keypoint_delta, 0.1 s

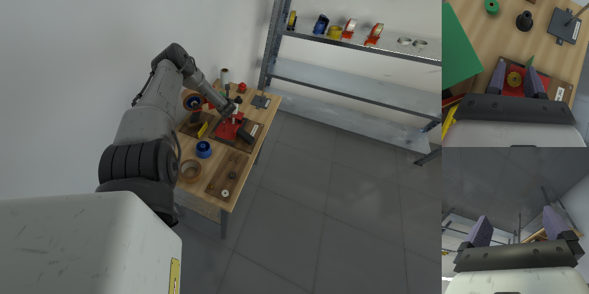R 447 365 -206, 6 99 10, -97 8 -23, 94. L 51 688 757, 17 67 72, 98 0 -22, 36. Base. Head 86 54. Camera 788, 0 81 58, 100 0 0

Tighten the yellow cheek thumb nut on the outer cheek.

R500500500 L500500500500500500500500500 B500500500
